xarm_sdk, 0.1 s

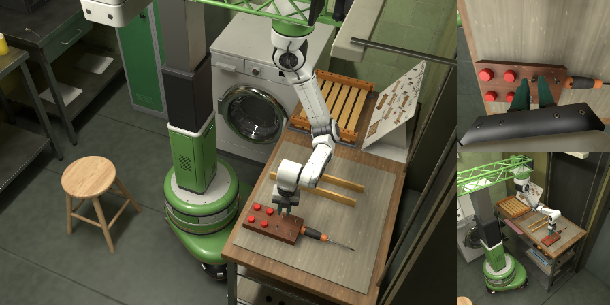R 458 -319 937, 0 0 -100, 97 25 0, 20. Base. Camera 673 -1287 2311, -28 62 -73, 91 40 -1
arm.set_servo_cartesian([457.8, -319.0, 936.6, 179.8, 0.1, 104.7])
arm.set_gripper_position(184)
base.move(0.0, 0.0, 0.0)

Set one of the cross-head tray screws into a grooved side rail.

arm.set_servo_cartesian([457.1, -317.9, 932.3, 179.8, 0.1, 104.7])
base.move(0.0, 0.2, 0.0)
